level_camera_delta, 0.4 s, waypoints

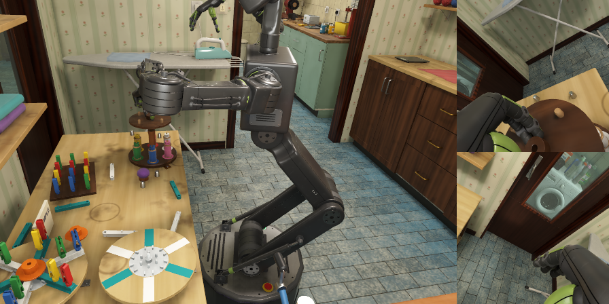R -94 230 1550, 0 100 0, -100 0 6, 96, tips 15 -12 123, 21 106 124, 4 106 125, -13 107 122, -28 104 102. L -264 479 1120, 0 100 0, 48 0 -87, 20, tips 15 -28 124, 23 -63 126, 5 -64 125, -10 -43 56, -22 -42 51. Base. Camera 1437, 3 49 87, 100 -5 0

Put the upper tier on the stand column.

R500500500 L500509500500501500485t502478493i498511497m500511496r500501500l501501501 B500500500
